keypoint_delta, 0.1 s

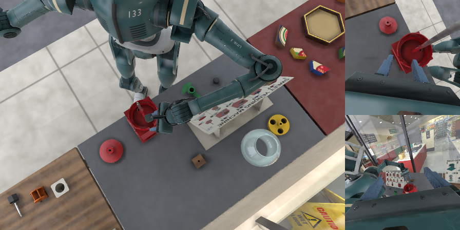R -503 548 379, 89 7 -44, -45 8 -89, 110. L -77 921 199, -51 86 3, 6 0 100, 50. Base. Camera 1145, 0 97 24, 100 0 0

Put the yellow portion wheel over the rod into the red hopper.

R500500500 L547478517488497488502497488 B500500500
